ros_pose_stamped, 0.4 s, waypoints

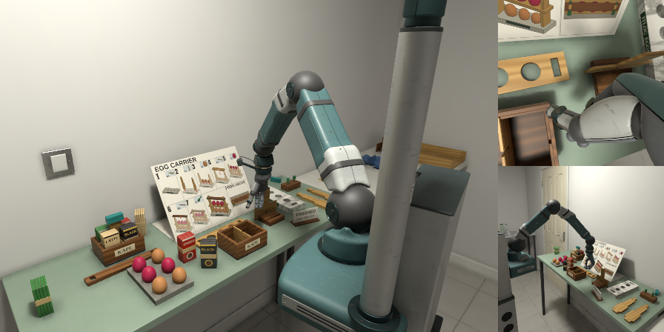R 492 -229 118, -29 53 -80, 38 -70 -60, 0, tips 54 48 116, 20 41 118, 5 43 114. Base. Camera -169 686 692, 57 -75 -34, -79 -61 0
pose: {position: {x: 0.4921, y: -0.2289, z: 0.1181}, orientation: {x: -0.919, y: -0.234, z: 0.079, w: 0.308}}
gripper: {position: 0.0000}
thumb: {thumb_x: 0.0536, thumb_y: 0.0479, thumb_z: 0.1158}
index: {index_x: 0.0198, index_y: 0.0410, index_z: 0.1176}
middle: {middle_x: 0.0051, middle_y: 0.0430, middle_z: 0.1143}
base: {forward: 0.0000, left: 0.0000, turn_left: 0.000}

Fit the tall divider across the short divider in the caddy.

pose: {position: {x: 0.5190, y: -0.3094, z: 0.1468}, orientation: {x: -0.948, y: 0.041, z: -0.015, w: 0.315}}
thumb: {thumb_x: 0.0527, thumb_y: 0.0472, thumb_z: 0.1167}
index: {index_x: 0.0198, index_y: 0.0409, index_z: 0.1176}
middle: {middle_x: 0.0051, middle_y: 0.0429, middle_z: 0.1141}
